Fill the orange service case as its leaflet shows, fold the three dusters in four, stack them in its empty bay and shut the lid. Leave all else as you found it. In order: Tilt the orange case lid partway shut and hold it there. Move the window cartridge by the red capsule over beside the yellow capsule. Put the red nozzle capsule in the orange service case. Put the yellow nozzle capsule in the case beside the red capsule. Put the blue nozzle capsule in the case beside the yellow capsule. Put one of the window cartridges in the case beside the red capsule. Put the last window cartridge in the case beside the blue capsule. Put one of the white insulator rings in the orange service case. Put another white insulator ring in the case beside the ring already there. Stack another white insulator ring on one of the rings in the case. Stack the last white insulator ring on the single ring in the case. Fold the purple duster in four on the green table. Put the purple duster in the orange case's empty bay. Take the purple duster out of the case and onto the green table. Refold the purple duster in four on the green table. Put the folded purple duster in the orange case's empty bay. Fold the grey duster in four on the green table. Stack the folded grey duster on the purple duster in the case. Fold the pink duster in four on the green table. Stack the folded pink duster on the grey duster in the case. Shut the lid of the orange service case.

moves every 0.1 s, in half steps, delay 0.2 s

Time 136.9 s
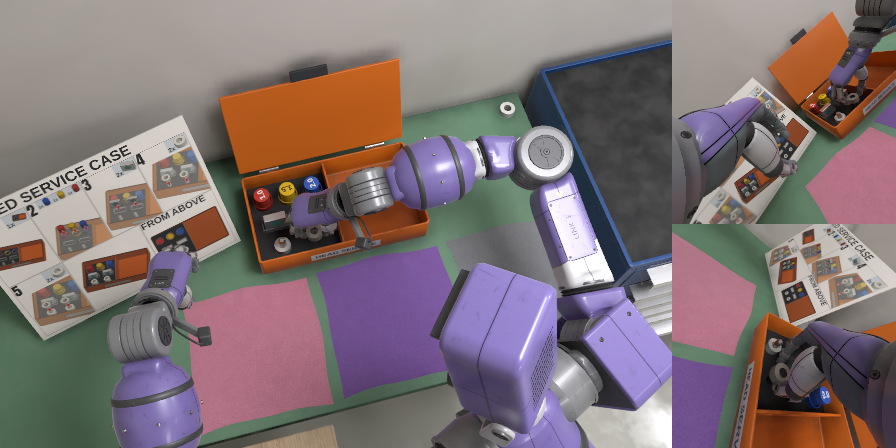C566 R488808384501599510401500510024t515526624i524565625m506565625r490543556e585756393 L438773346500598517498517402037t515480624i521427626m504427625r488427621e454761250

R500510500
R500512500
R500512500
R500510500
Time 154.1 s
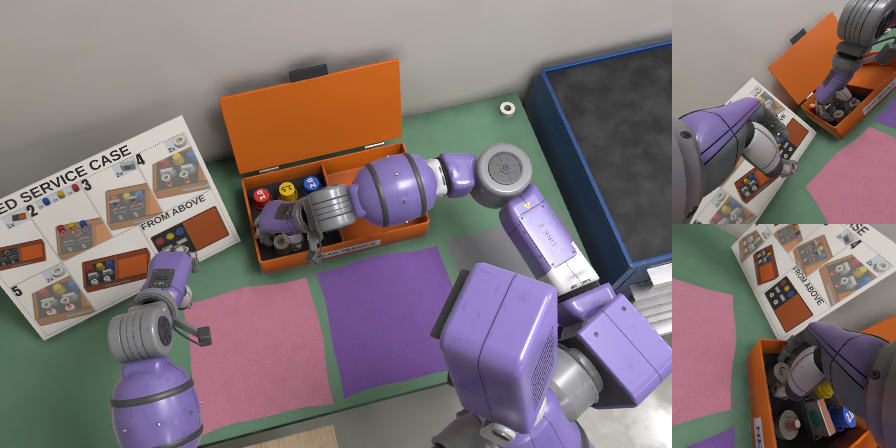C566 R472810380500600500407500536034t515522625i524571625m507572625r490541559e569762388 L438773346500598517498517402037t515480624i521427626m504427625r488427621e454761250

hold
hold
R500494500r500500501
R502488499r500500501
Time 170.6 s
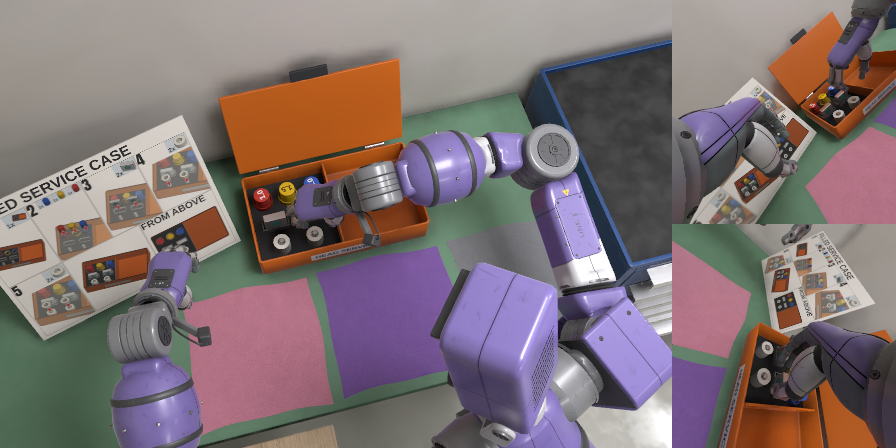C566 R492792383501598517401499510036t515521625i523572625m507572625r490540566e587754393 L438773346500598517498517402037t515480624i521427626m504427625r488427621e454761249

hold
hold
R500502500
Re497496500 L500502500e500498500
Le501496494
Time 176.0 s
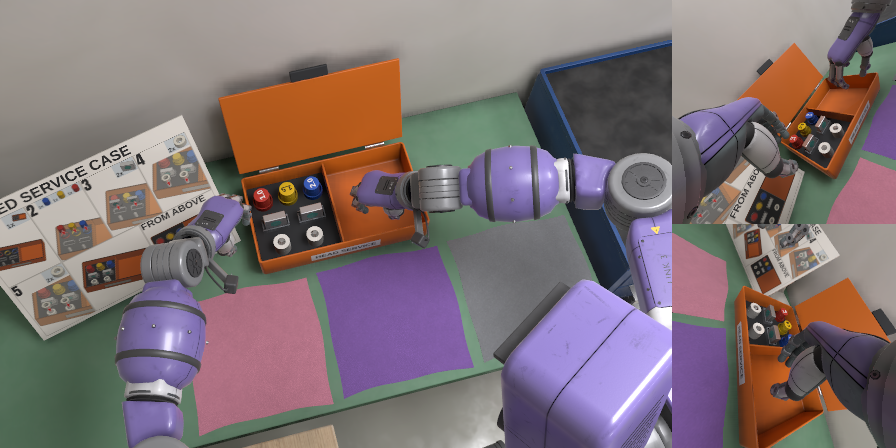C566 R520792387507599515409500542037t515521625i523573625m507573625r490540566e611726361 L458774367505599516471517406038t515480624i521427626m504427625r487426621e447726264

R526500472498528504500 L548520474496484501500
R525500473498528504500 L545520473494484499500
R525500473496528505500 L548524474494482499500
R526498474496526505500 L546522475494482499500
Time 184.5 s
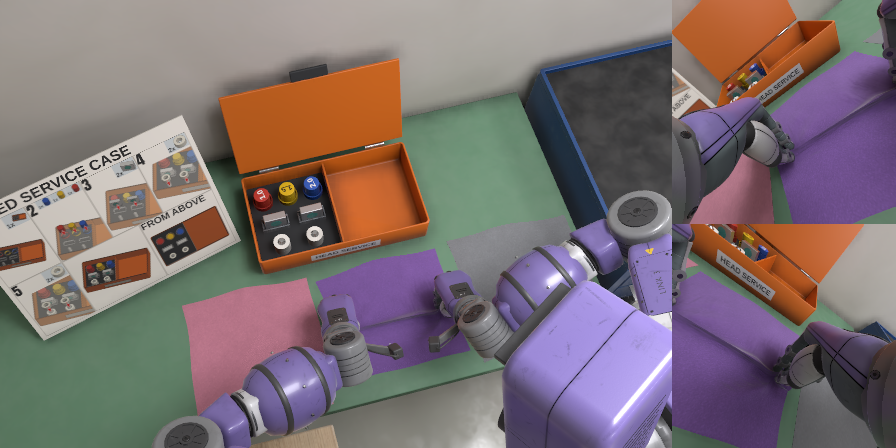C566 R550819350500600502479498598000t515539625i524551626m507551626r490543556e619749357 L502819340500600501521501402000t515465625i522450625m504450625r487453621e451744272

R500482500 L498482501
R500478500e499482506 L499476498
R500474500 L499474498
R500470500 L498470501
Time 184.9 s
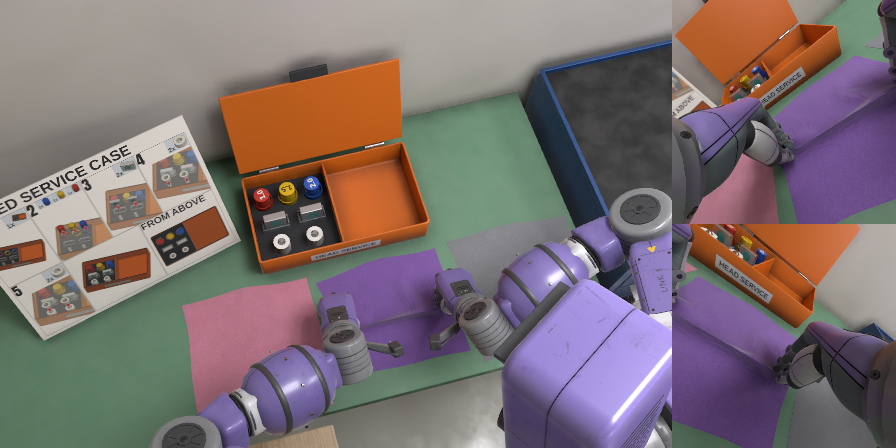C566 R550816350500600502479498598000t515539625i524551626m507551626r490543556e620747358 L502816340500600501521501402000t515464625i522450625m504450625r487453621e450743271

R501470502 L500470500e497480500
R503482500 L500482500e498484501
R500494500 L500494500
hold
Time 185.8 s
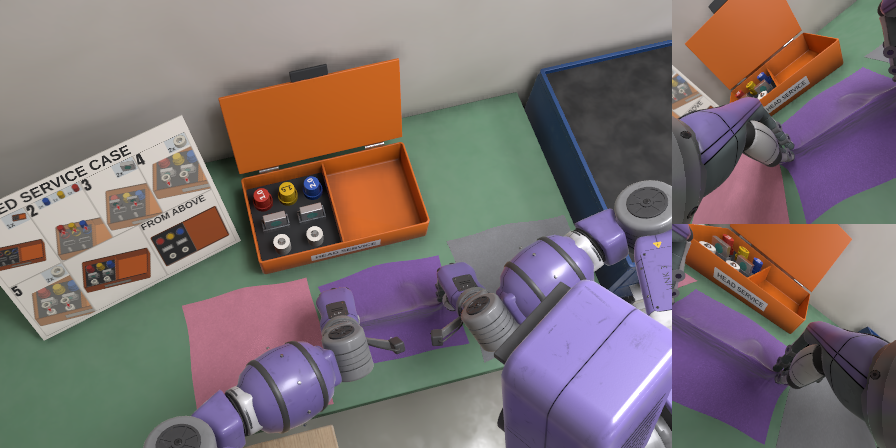C566 R550810350500600502479498598000t515539625i524551626m507551626r490543556e620744359 L502810340500600501521501402000t515464625i522450626m504450625r487453621e449739271

R499458506 L498458504500498500500
R499458506500498500500 L498458504
R499460508e506468505 L498458504
R496460512 L497460507
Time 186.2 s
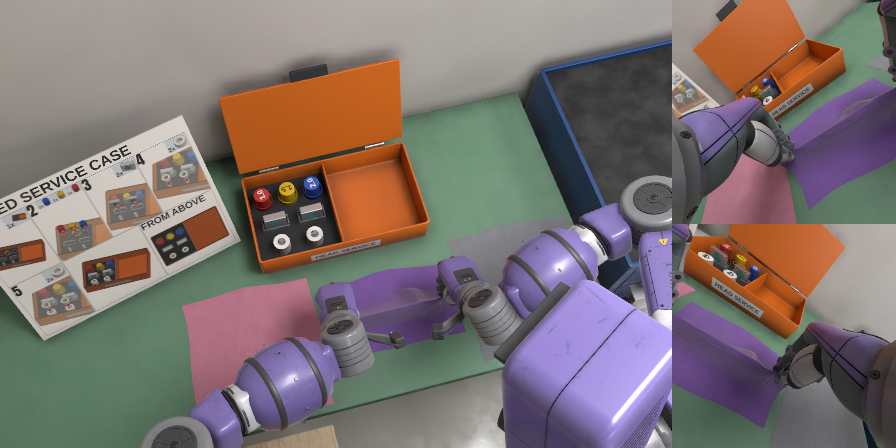C566 R549802351500600502478498598000t515539625i524551626m507551626r490543556e621740359 L502802341500600502522502402000t515464625i522450626m504450625r487453621e449735270

R497460517500498500500 L496462512500498500500
R496464522 L495466521
R494470529 L494468526500498500500e503478515
R493474532500498500500 L492470530e504478517
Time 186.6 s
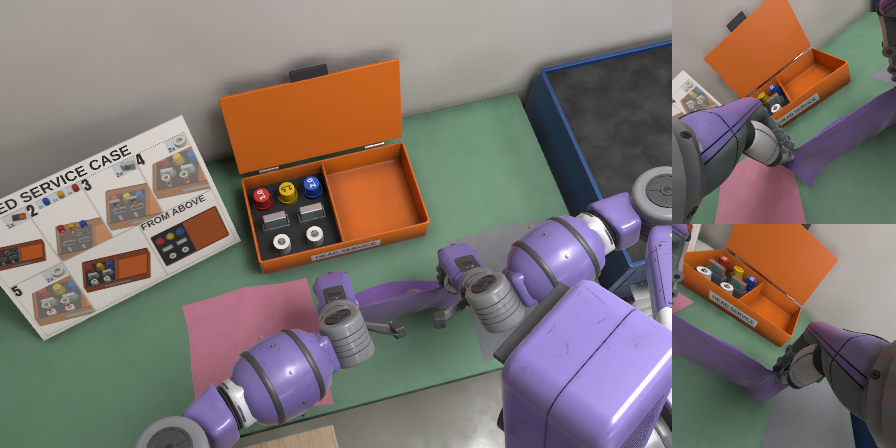C566 R549793355500600502477498597000t515539625i524551626m507551626r490543556e623734360 L501793344500600502523502403000t515464625i522450626m504450625r487453621e449732271

R491474533 L490476531500498500500e506482515
R490476534 L491476533
R491482539 L491482536
R492490540 L491490539
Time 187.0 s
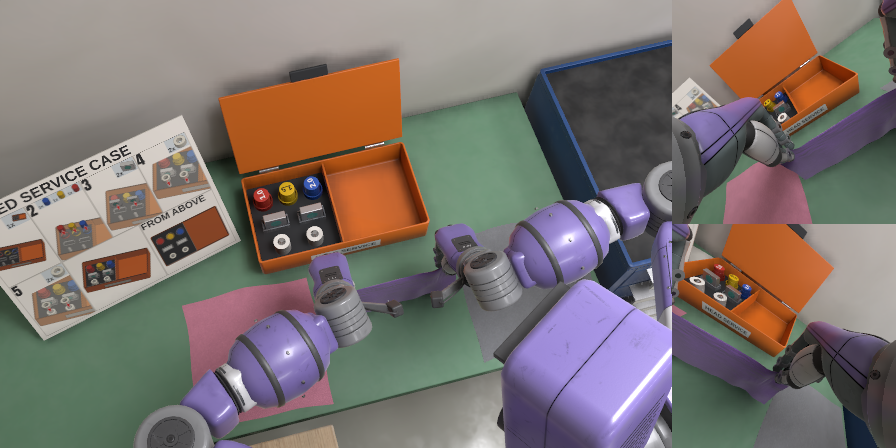C566 R547788361499600502476498597000t515539625i524551626m507551626r490543556e624730360 L499788350500600502524502403000t515464625i522450626m504450625r487453621e450728274

R490494541500498500500 L489494540
R491496539 L489496537
R495498523 L495498523
hold
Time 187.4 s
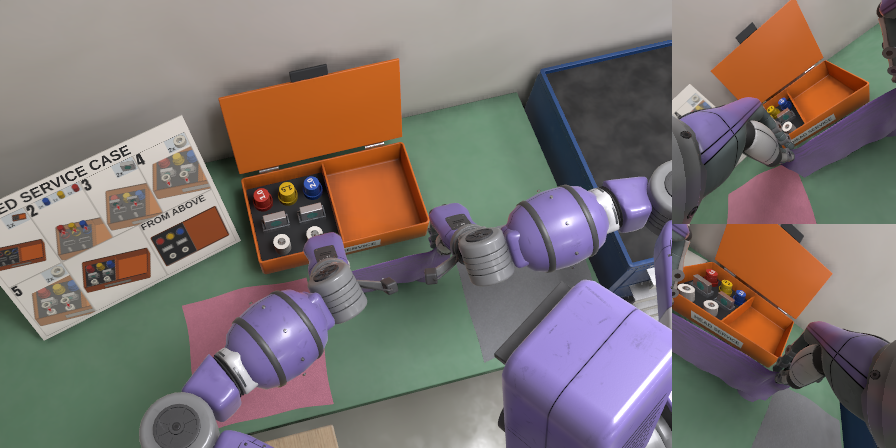C566 R545787370500600502476498597000t515539625i524551626m507551626r490543556e625729360 L497787358500600501524501403000t515464625i522450626m504451625r487453621e451727278

R500500500
L499500498
hold
hold
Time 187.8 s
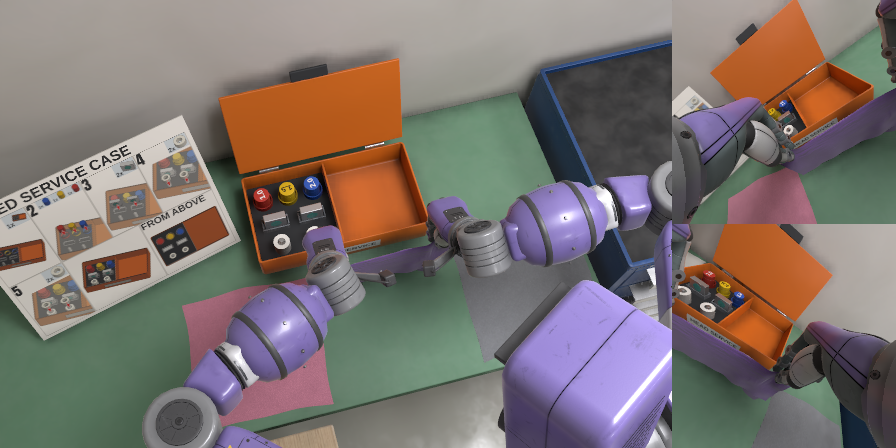C566 R545786371500600502476498597000t515539625i524551626m507551626r490543556e625729360 L497786359500600502524502403000t515464625i522450626m504450625r487453621e452727279

hold
hold
hold
hold
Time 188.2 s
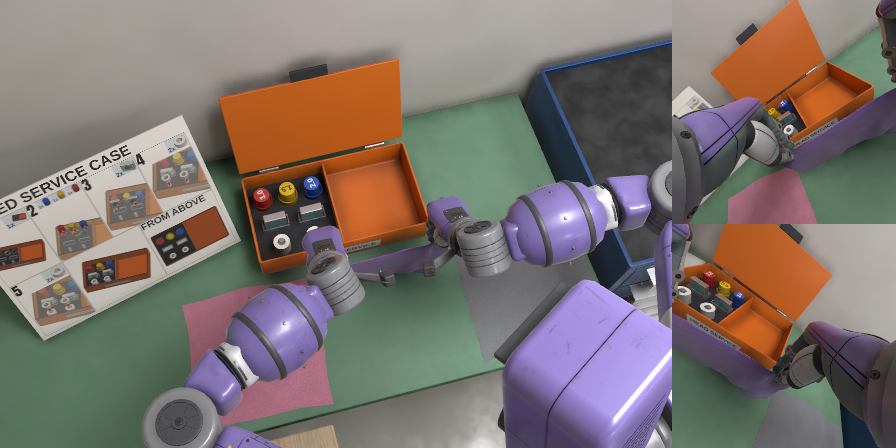C566 R545787371500600502476498597000t515539625i524551626m507551626r490543556e625729360 L497787359500600502524502403000t515464625i522450626m504450625r487453621e452727279

hold
hold
hold
hold
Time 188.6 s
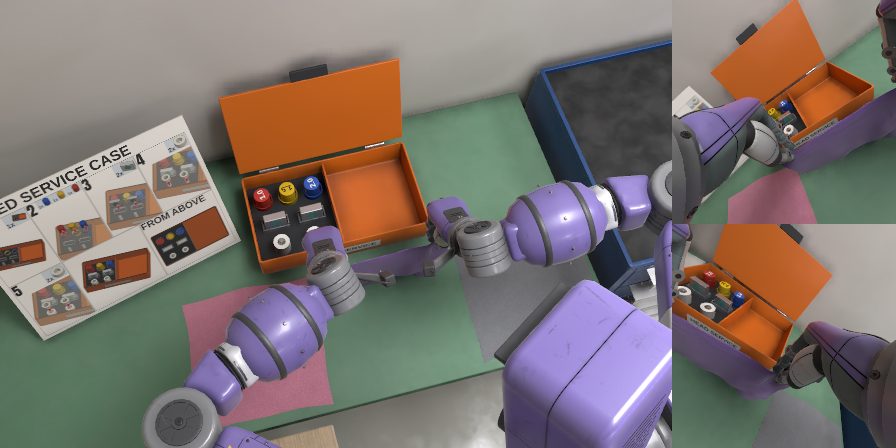C566 R545787371500600502476498597000t515539625i524551626m507551626r490543556e625729360 L497787359500600502524502403000t515464625i522450626m504450625r487453621e452727279

hold
hold
hold
hold
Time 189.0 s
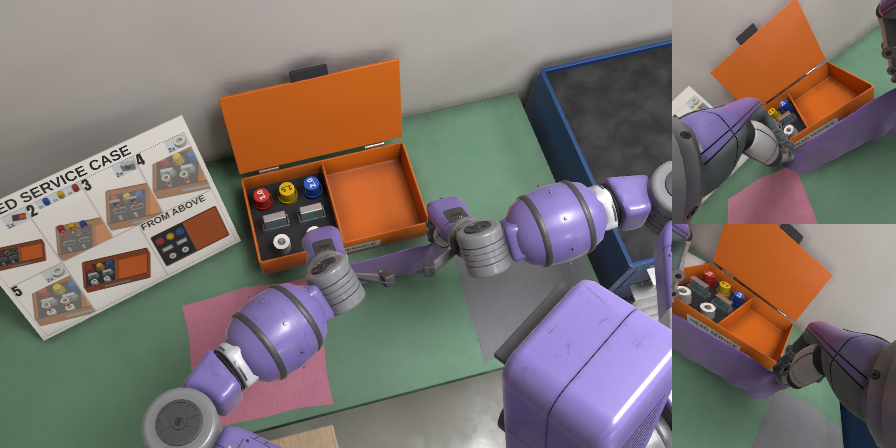C566 R545787371500600502476498597000t515539625i524551626m507551626r490543556e625729360 L497787359500600502524502403000t515464625i522450626m504450625r487453621e452727279

hold
hold
hold
hold
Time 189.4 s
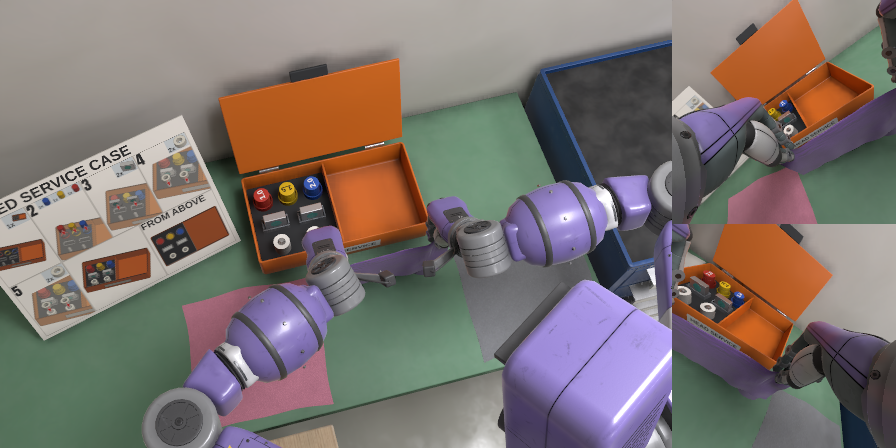C566 R545787371500600502476498597000t515539625i524551626m507551626r490543556e625729360 L497787359500600502524502403000t515464625i522450626m504451625r487453621e452727279

hold
R503510493 L501512492
R504520485e498506501 L504522485501500502500
R505526479503500500500e497508502 L503526480503500500500
R505524479 L504522478503500500500
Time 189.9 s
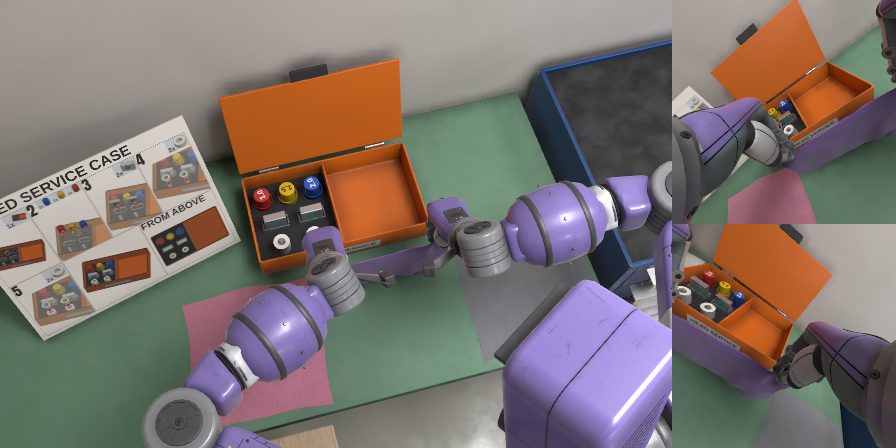C566 R545789369500600502476498597000t515539625i524551626m507551626r490543556e625730360 L498789357500600502524502403000t515464625i522450626m504450625r487453621e451728278

R505520477503500500500 L505520477503500500500
R507518475503500500500 L507520475504500502500e496506488
R509518474504500502500 L506518474
R508518473504500502500 L506516474503500500500
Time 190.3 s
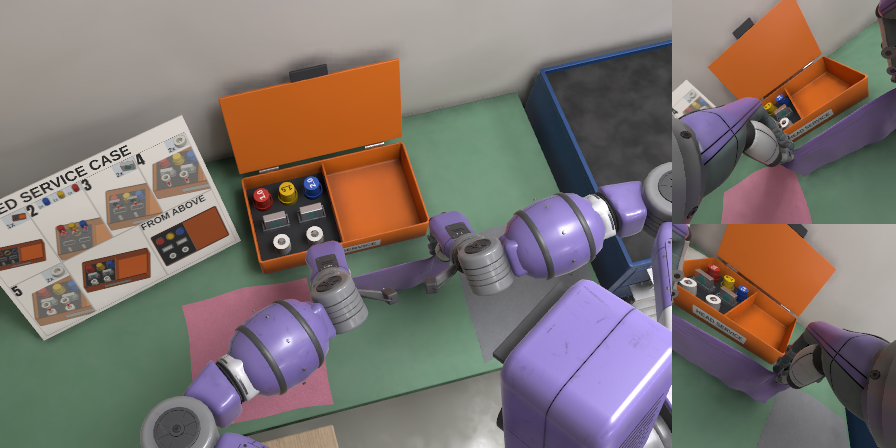C566 R546793365499600504476496597000t515539625i524551626m507551626r490543556e624732360 L498793353499600504524504403000t515464625i522450626m504451625r487453621e450731276

R508518473504500499500 L506518474503500500500
R508516473504500499500 L508518473506500501500
R506516474 L506518471
R507518475503500500500 L506518474503500500500
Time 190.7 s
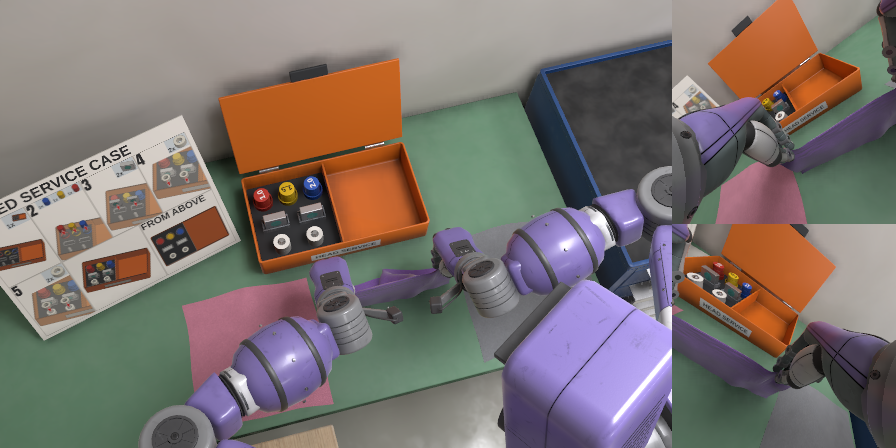C566 R548797359498600508476492597000t515539625i524551626m507551626r490543556e623736360 L500797347498600508524508403000t515464625i522450626m504451625r487453621e449734272

R507520475503500500500 L505520477503500500500
R507522475504500502500 L505520477504500502500
R505522477504500502500e487516499 L504522475504500502500
R507522475504500499500e487514499 L505522477503500500500
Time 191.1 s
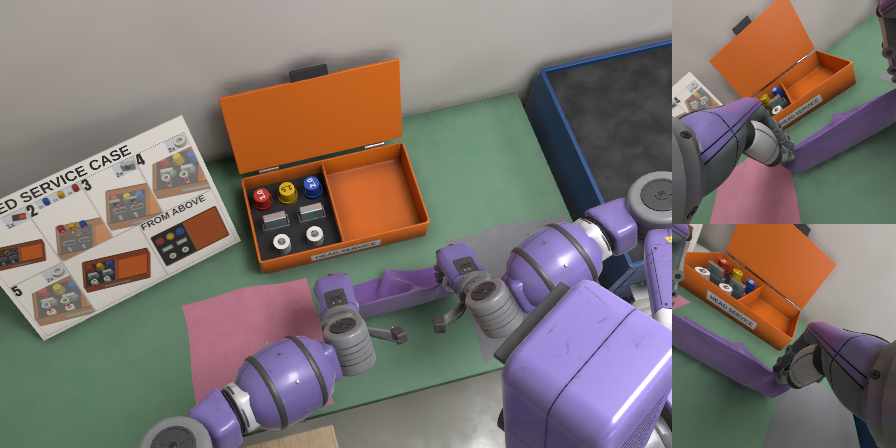C566 R549801354497599510476490597000t515539625i524551626m507551626r490543556e622740359 L501801342498599510524510403000t515464625i522450626m504451625r487453621e449737269

R507520478504500499500e486518498 L505522477503500500500
R505522477504500502500e488520496 L505522477506500501500
R507524478503500500500 L505524477
R507522478503500500500 L507522478504500502500
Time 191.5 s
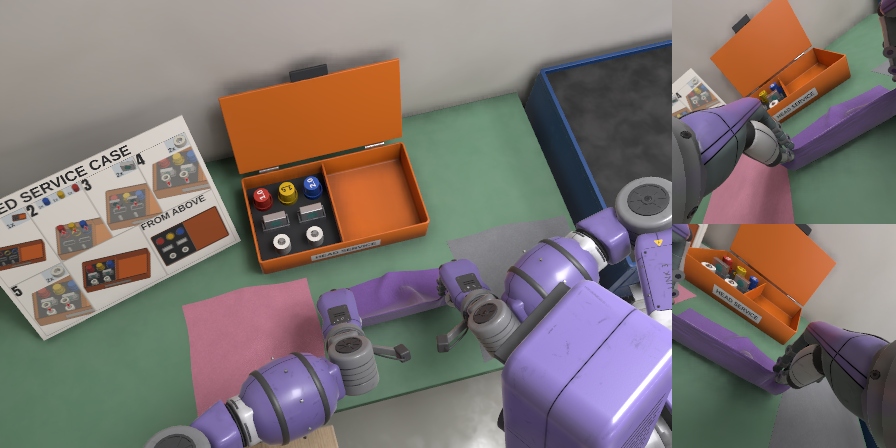C566 R550805350497599513476487596000t515539625i524551626m507551626r490543556e619744359 L502805338497599512524513404000t515464625i522450626m504451625r487453621e448741267

R505524477503500500500 L505522477504500502500
R505524477506500501500 L505524477e500512490
R507522478506500501500 L505522479504500499500e501510492
R507524478506500501500 L507524478506500501500
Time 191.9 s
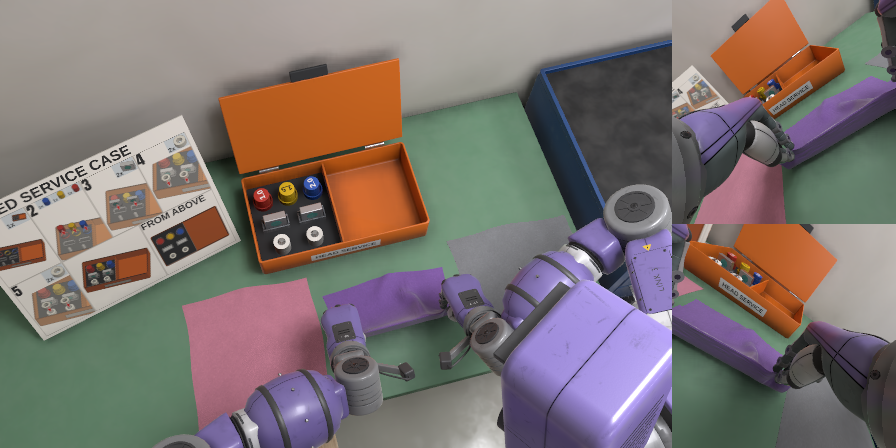C566 R551810345496599515476485596000t515539625i524551626m507551626r490543556e616749358 L503809333496599515524516404000t515464625i522450626m504451625r487453621e448744264

R507524478 L505524477506500501500
R507522478504500502500 L504522478504500502500
R507522475 L505522477
R507518475503500500500 L506520474503500500500
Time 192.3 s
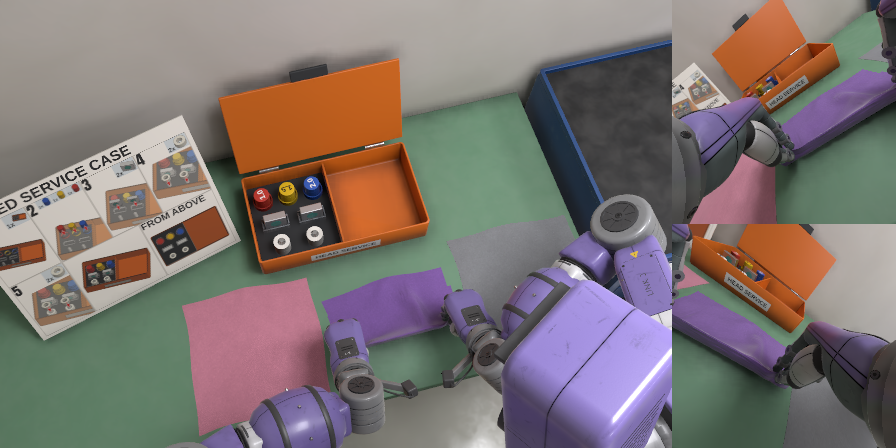C566 R552814340496598518476481595000t515539625i524551626m507551626r490543556e614754356 L505814328496598519524519405000t515464625i522450626m504451625r487453621e449748262

R507514475 L506516474
R506512474e483516493 L506512474
R505508482 L503506483
hold
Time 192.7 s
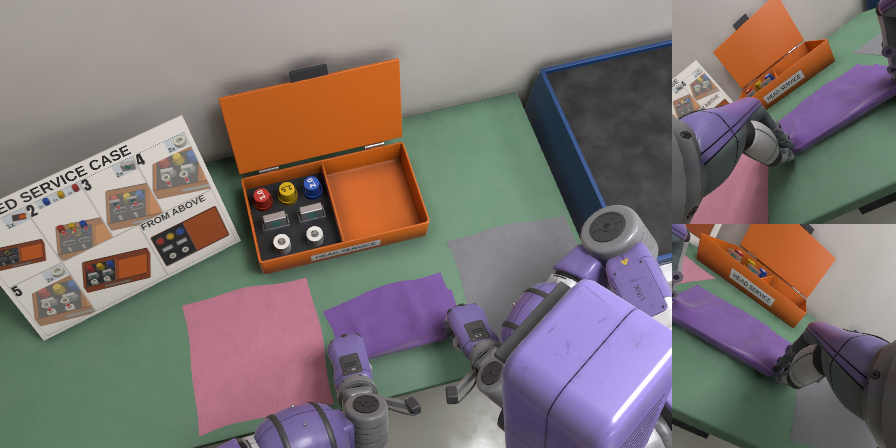C566 R553818335495598520476479595000t515539625i524551626m507551626r490543556e611759354 L506818323495598521524521405000t515464625i522450626m504451625r487453621e449751259

hold
L500502500
hold
Rt501507497i499498499m499499498r500499502 Lt500491497i498503499m500498500r500495501
Rt500497499i500508500m499508499r500498506 L500500500t500500498i499493500m500490500r500489501
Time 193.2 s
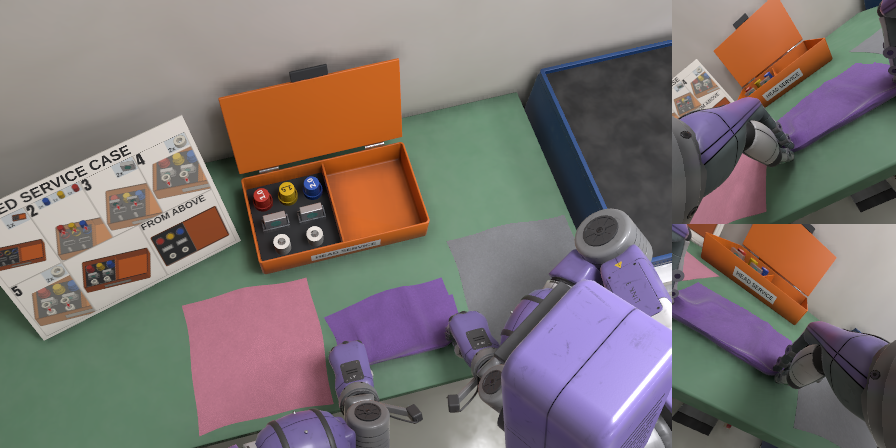C566 R554819333495598520476479595000t515539625i524551626m507551626r490543556e611759354 L506819322495598521524521405000t515464625i522450626m504451625r487453621e449751259

Rt500490500i499508499m499514500r500497507 Lt500507499i500486501m500488500r500484501
Rt500488500i500512499m500514500r500498507 Lt500509499i500484500m500487500r500489500
Ri500510499m500508500r500500505 Li500489500r500492499
Rt500496500i500506500 Lt500504500i499496499r500495499
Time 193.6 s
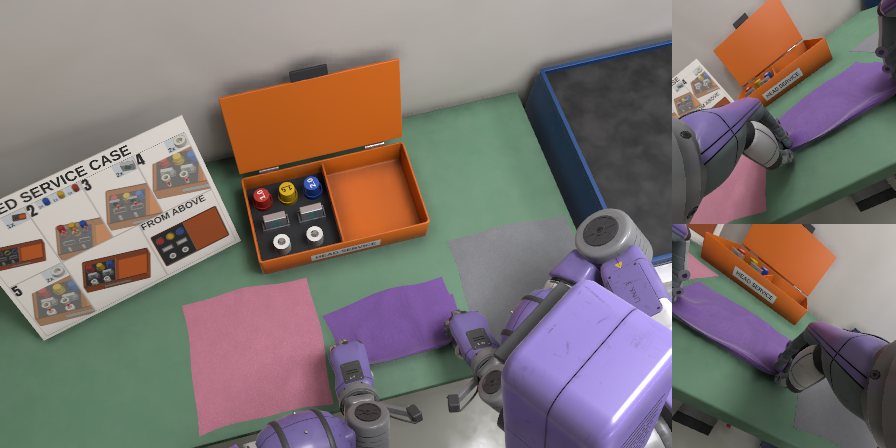C566 R554819333495598520476479595014t515532625i524559625m506563625r490540563e611759354 L506819322495598520524521405015t515468624i522438626m504439625r487439622e449751259

hold
Lt500500501
hold
hold
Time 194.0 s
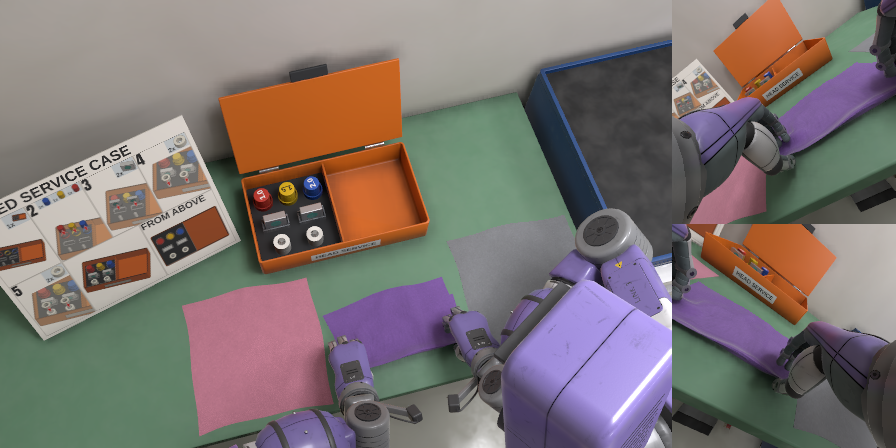C566 R554819333495598520476479595023t515528625i524565625m506566625r490540566e611759354 L506819322495598520524521405022t515472625i521434625m504434625r487434621e449751259

R501476504496498498500 L495478503494500499500
R501454509490494497500 L493458507492500499500
R504444517488490496500 L493462507493500497500
R507450520488486496500e543440519
R505468514493490497500e528456512 Le499492506
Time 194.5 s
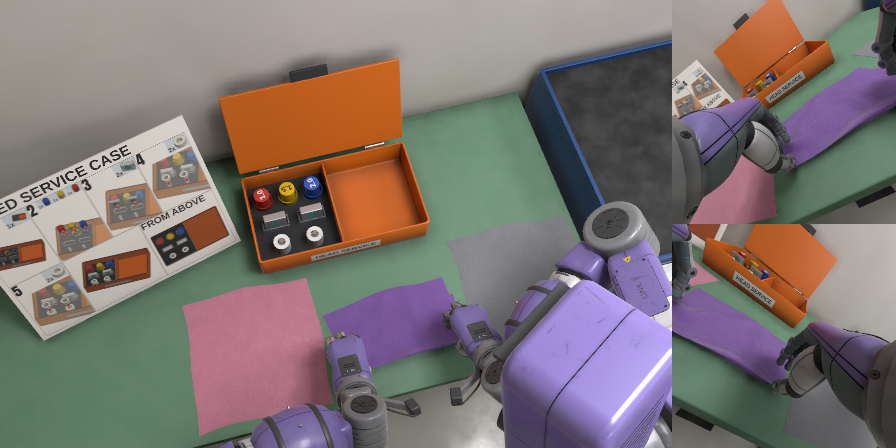C566 R554810336496599513471486595023t515528625i524565625m506566625r490540566e615753357 L505812323496599516524517404022t515472625i521434625m504434625r487434621e448747258

hold
hold
hold
R490502517494504499500
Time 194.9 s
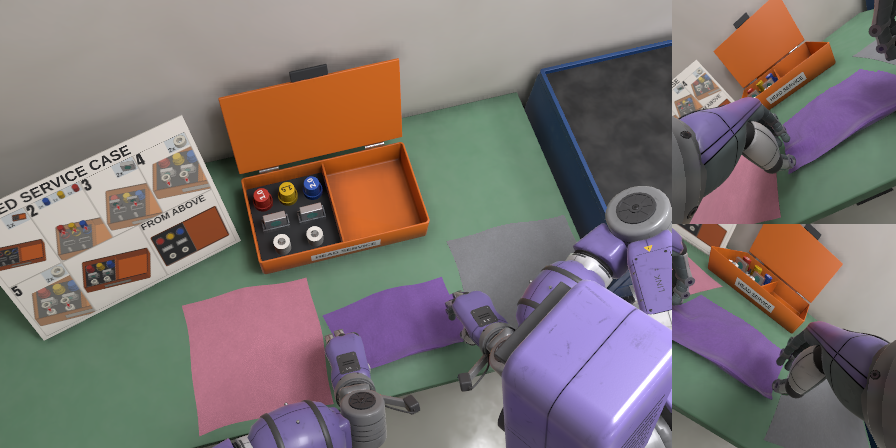C566 R555807337497599511468488594023t515528625i524565625m506566625r490540566e619747358 L505813323496599516524517404022t515472625i521434625m504434625r487434621e448746259

R483506534489508498500
R480508541488508496500
R481512538489508498500
R483522532492508499500e498496501
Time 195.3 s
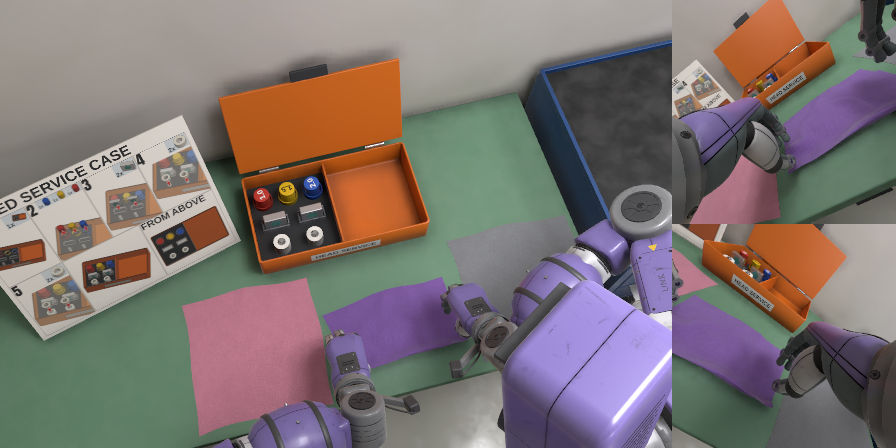C566 R551809343499600504473496596023t515528625i524565625m506566625r490540566e620746358 L505813323496599516524517404022t515472625i521434625m504434625r487434621e448746259

R488532521494504499500
R492540513497502500500
R498542504
R500530503
